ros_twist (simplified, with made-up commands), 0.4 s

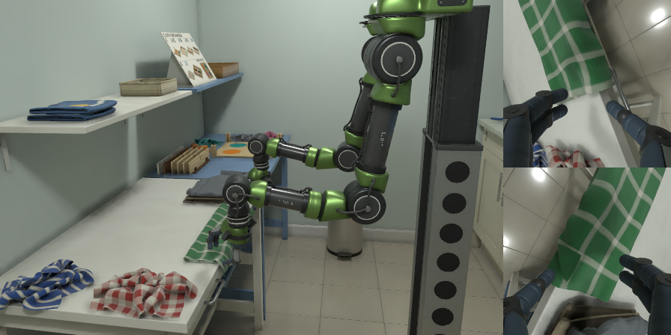R 566 -208 842, 43 34 -83, 65 52 55, 82, tips 0 -50 146, 12 49 147, -12 49 147. L 544 238 845, 52 -34 -78, -65 43 -62, 49, tips 0 33 145, 12 -33 146, -12 -32 146. Base. Camera 190 1380 1451, 21 -94 -28, -98 -21 -3

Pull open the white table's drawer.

right_twist: {linear: {x: -0.007, y: -0.001, z: 0.004}, angular: {x: -0.03, y: 0.04, z: 0.04}}
right_gripper: {position: 0.096}
right_thumb: {thumb_x: 0.000, thumb_y: -0.016, thumb_z: 0.000}
right_index: {index_x: 0.000, index_y: 0.012, index_z: 0.000}
right_middle: {middle_x: 0.000, middle_y: 0.012, middle_z: 0.000}
left_twist: {linear: {x: -0.039, y: 0.017, z: -0.019}, angular: {x: -0.06, y: -0.18, z: 0.11}}
left_gripper: {position: 0.050}
left_thumb: {thumb_x: 0.000, thumb_y: 0.000, thumb_z: 0.000}
left_index: {index_x: 0.000, index_y: 0.000, index_z: 0.000}
left_middle: {middle_x: 0.000, middle_y: 0.000, middle_z: 0.000}
cmd_vel: {linear: {x: 0.000, y: 0.000}, angular: {z: 0.000}}
